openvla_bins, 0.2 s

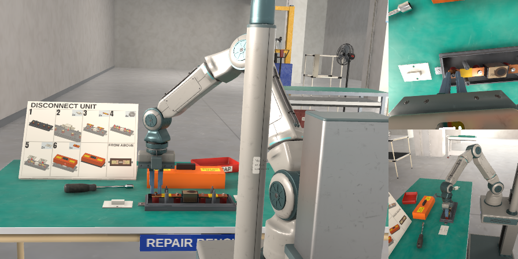R -120 187 1354, -4 98 18, 100 2 9, 11. Base. Camera 1339, 4 -98 -18

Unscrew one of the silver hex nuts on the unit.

128 128 128 128 131 128 56 128 128 128
